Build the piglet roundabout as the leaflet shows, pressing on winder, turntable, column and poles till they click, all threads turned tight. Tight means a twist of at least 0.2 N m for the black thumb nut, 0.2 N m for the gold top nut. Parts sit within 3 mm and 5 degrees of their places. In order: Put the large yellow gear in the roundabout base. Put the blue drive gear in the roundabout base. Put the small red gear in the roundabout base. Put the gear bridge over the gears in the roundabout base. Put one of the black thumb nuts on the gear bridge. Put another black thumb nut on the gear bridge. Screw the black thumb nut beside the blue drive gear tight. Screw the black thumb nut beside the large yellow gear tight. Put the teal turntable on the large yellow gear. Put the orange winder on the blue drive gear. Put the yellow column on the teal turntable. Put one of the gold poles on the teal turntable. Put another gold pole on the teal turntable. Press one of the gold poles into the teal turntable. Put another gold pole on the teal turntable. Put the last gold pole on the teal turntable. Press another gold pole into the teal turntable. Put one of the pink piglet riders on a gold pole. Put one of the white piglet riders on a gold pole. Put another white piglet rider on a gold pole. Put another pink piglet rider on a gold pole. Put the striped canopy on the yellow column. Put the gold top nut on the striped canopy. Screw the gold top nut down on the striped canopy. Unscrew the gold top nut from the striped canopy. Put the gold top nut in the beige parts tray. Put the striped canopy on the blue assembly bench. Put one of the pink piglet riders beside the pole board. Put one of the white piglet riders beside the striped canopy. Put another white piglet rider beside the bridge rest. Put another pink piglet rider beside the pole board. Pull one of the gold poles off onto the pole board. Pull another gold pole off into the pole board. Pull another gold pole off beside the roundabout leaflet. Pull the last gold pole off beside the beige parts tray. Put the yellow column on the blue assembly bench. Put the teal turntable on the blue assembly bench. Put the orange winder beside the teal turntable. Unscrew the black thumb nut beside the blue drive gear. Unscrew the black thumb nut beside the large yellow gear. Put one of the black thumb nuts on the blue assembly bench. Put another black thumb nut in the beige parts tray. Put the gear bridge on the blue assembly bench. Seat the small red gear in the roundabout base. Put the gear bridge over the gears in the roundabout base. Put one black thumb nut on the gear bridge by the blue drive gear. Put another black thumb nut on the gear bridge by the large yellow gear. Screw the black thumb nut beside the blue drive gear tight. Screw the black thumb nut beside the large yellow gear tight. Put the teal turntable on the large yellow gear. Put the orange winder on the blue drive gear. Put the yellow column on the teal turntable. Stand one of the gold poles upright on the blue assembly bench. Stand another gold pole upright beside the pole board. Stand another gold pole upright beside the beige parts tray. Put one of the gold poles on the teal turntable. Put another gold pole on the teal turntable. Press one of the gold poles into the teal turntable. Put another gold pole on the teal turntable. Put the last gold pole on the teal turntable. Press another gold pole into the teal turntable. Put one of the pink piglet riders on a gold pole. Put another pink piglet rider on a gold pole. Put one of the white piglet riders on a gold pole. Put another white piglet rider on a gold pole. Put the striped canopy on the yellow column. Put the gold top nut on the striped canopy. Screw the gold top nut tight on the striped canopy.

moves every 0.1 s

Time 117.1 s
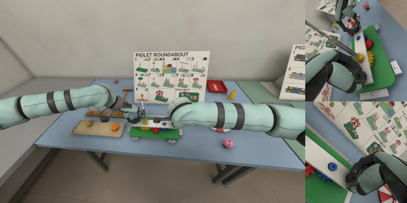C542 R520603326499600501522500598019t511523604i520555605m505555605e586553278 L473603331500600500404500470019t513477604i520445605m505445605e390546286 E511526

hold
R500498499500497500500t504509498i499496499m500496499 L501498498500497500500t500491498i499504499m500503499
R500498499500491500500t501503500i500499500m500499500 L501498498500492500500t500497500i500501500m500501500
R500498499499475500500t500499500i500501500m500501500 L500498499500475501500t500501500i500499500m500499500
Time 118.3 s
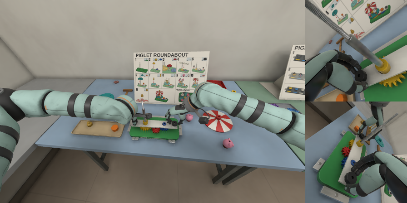C542 R520603326501600500403501524029t511518604i520560605m505560606e595563273 L473603331501600499528499404028t513481604i520440605m505440605e407541298 E511526

R500498498500488501500t501499500i500501500 L500498499501488502500t499501500m501499501
hold
Lt500501500
hold
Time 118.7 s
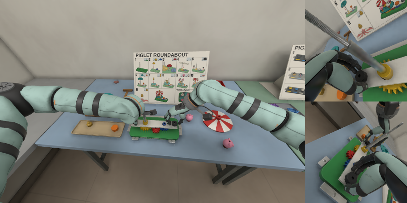C542 R520603326500600500401500513031t512518604i520561605m506561606e594564273 L473603331500600500538500407030t513482604i520440605m506439605e410540299 E511526

R500499500
Rt500505500i500496500m500494500 L501498499t500495500i500505500m500505500
L501498499500500499500
Ri500496500m500494500 Li500505500m500506500
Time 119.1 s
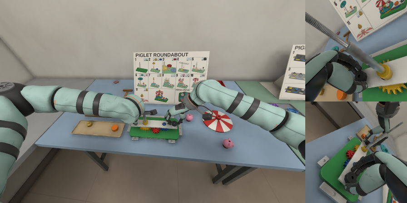C542 R520603326500600500401500514025t512520604i520558605m506557606e594564273 L473603331500600500538500407024t513479604i520443605m506442606e410540299 E511526

R500499498t501500500m500499499 Lt500499500i499501500m500501500
R500499499499510500500t501505499m500498499 L500498498500511500500t500495498i499503499m500503498
R500499499499532499500t501510498i500497499m500495498 L500499498499532500500t501489497i499505498m499505497
R500499498500549499500t501514497i499495499m499494498 L499499498499548500500t501487496i499507498m499506497
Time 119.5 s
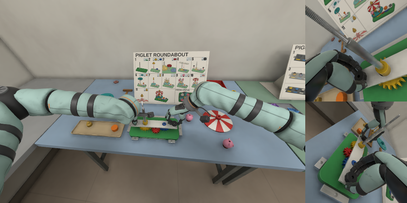C542 R520603326501600499407501536022t512522604i520557605m506555605e596562272 L473603331500600499516499401021t513477604i520444605m505443605e404542296 E511526

R499498497501553500500e508487496 L499498498500554500500t501489497
R499498498501553501500t503513497i499494499m499493498 L499498499501554499500m500506498
R499498499501553501500m500493498 L499498499500553499500
R499498499500552500500 L500498499500552499500t499490497
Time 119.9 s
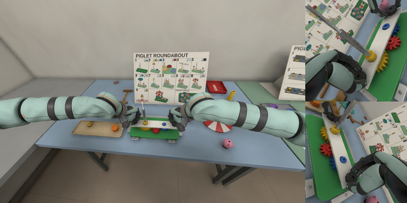C542 R520604326500600499461501592020t511523604i520556605m505554605e597557273 L473604331498600499439498420019t514476604i520444605m505444605e391545287 E511526

R499498499500551500500i499494498 L500498499500551499500
R499498499501545499500 L500498500500545499500
R499498499501526499500 L501497500500526498500
L501497499500509499500
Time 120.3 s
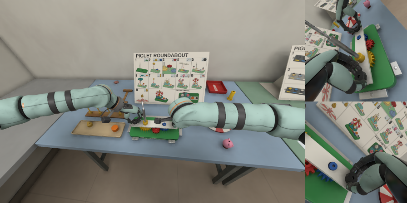C542 R520604326499600500521500598020t510522604i520555605m505554605e587552278 L473604331500600500405499469020t513477604i520445605m505444604e390546287 E511526

R500497498500501499500t506513497
hold
R499498499
Rt503509498i499496499m500495498 L500498499500499500500t499492498i500503499m500503499
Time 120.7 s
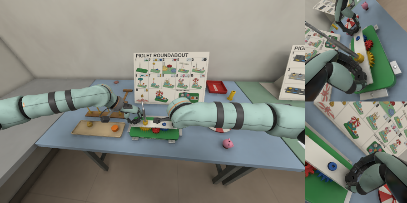C542 R520604326499600500522500598020t511523604i520555605m505554605e586552279 L473604331499600500404499471020t513477604i520445605m505444604e390546287 E511526

R499498499500497500500t501503500i500499500m500499500 L501498499500497500500t500498500i500501500m500501500
R499498499500490500500t500499500i500501500m500501500 L501498499500490500500t500501500i500499500m500499500
R499498499500473500500t500499500i500501500m500502500 L500498499500473500500t500501500i500498500m500498500
R500499498500457500500t500498500i500502500m500502500 L500499499500457501500t500501500i500498500m500498500
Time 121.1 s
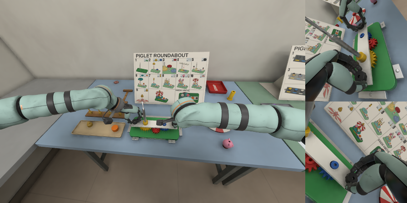C542 R520604326500600500502500600023t511521605i520556605m505556606e590554277 L473604331499600499413499452023t513479604i520444605m505443605e390545286 E511526

R501499498500450500500t500498500i500503500m500502500 L501499498500451501500t500502500i500498500m500498500
R501499499500448500500t500496500i500503500m500503500 L501498499501448500500t500501500
R501498500500447501500t500497500 L500497500502447500500e523499519
R501498500500447501500m500503500 L500498499501447500500i500499500
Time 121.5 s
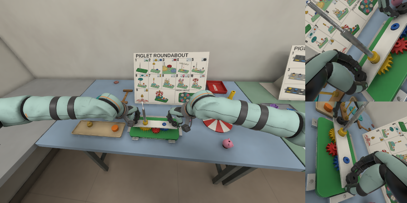C542 R520604326501600499431501572029t511518605i520559605m505559606e598558271 L473604331500600499471499404026t513480604i520442605m505441605e395543291 E511526

R501498500500448501500t501500499i500501500m500502499 L501498499501447501500t500501500i500498500m500499500
R500498500500451501500t501500499 L501498499501451502500t500502500m501498500
R500498499500469502500t501500500 L500498499501470502500
L500498498500490501500i500499500
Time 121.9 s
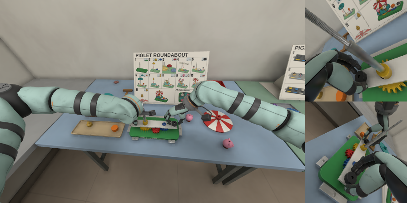C542 R519603326500600500401500515031t512517604i520560605m505561605e594562273 L473603331501600500536500407029t513481604i520440605m505440605e409540299 E511526

Ri500501500 L500498497500498501500
Rt501500500 L500498498
hold
Rt501503500i500498500m501498500 L500499499t500498500i500502500m500502500
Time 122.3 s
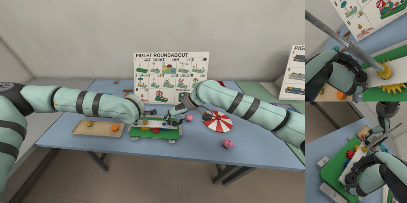C542 R520603326500600500401500514031t512517604i520561605m505561605e594563273 L473603331500600500538500407030t513482604i520439605m506439605e410540299 E511526

Rt500505500i500496500m501496500 L499499499t500496500i500505500m500504500
R500498498500500499500
Rt500504500i500496500m500496500 Lt500497500i500505500m500504500
R500499499500503500500t500501500i500501500m499500500 L500499499500504500500t500497500m500504500
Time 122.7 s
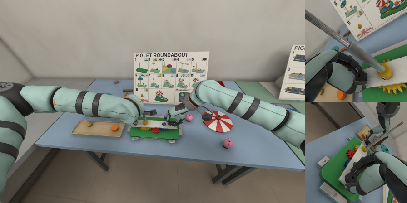C542 R520603326500600500401501514024t512520605i520557605m506557605e594562273 L473603331500600500538500407023t513479604i520443605m506443605e410540299 E511526

R501499499500523500500t501504499i500499500m500499500 L500499499500523500500t500499500i499501500m500501500
R500499499500544499500t501509498i500498499m500498499 L500499498499543500500t500494499i499503499m500502499e465511482
R499498498500552500500t501507498 L499499498500552500500t501489497i499505498m500504498
R499497498500553501500t501508498m500497499e501488501 L499499499500555500500t500488497i499507498m500505498
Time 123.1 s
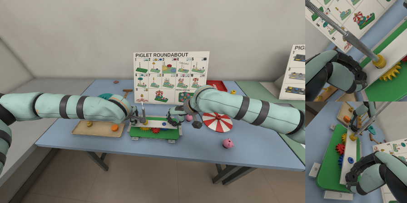C542 R520604326501600499423501564021t511523604i520557605m506556604e599556271 L473603331499600499484499401021t513477604i520444605m505443605e397543292 E511526

R499497498500552500500t503509498i499497499 L499499499500554499500t500488497i499508498m500507498
R499497499501552500500t503510497i499495499m500496498 L499499499500553499500t500489497
R499497499501551500500t504510497 L499498499500551499500
R499497499500549499500t504512497i500494499m499495498 L499498499500549499500
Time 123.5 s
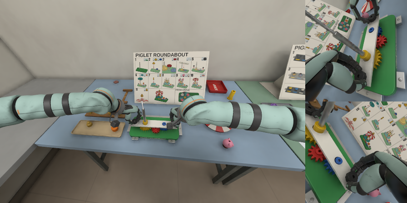C542 R520604326499600499491501600020t511524604i520557605m506556604e592552275 L473603331498600499418498443020t513476604i520445605m506443605e389543286 E511526

R499497500501534499500m499495499 L500498500500534498500
R499497500501515499500 L500498500500515498500
R500497499i499495499
R500497499500500499500
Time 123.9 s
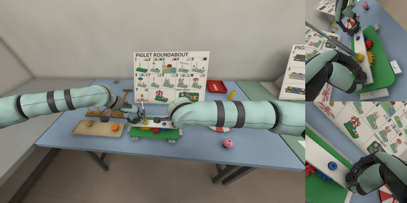C542 R520603326499600500522500597020t511523604i520556605m505555604e586549279 L473603331500600500404500471020t514477604i520445605m506444605e390545287 E511526

Rt504511497m500496499 Lt499490497i499506498m499505498
R499497499500498499500t501505499i500498499m500498499 L500498499500498500500t500495499i500503499m500502499
R499497499500494500500t499500500i501500500m500501500 L500498499500494500500t500501500i500499500m500499500
R499498499499480500500t500499500i500501500 L500498499500481501500
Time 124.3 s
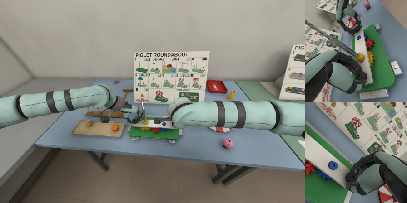C542 R520603326499600500518500598021t511523604i520557605m505556605e587549278 L473603331500600500406500467021t513478604i520444605m506443605e390545286 E511526

R500498499499464500500t500498500i500502500m500502500 L500499498500464501500t500502500i500498500m500498500
R501498499500454500500t500498500i500503500m500502500 L500499498500454500500t500502500i500498500m500498500
R501498499500449500500t500498500m500502500 L501498499501450500500t500503500i500498500m500498500
R501499499500448501500 L501498500501448500500i499498500
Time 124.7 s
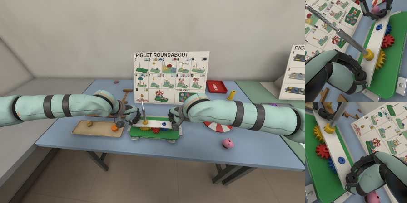C542 R520603326501600499455502589026t511520604i520559605m505559605e597555273 L473604331499600499444498417026t513480604i521441605m506440605e391542288 E511526

R501499500500448501500t500498500m500501500 L501498500501447500500e530498523
R501498500500447501500t501498500i500501500m500501500 L501498499501447500500t500501500
R501498500500447501500 L501498498501447501500
R500498499500459502500m501501500 L501498498500459501500t499501501
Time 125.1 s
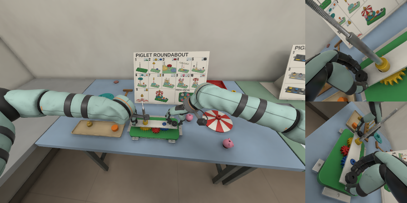C542 R520603326502600500405502530029t512518604i520560605m505560605e596560272 L473604331501600499521499402029t513481604i520439605m506439605e405540297 E511526

R499498498500480502500 L501497499500481501500
L500498498500495501500
Rm500501500
hold
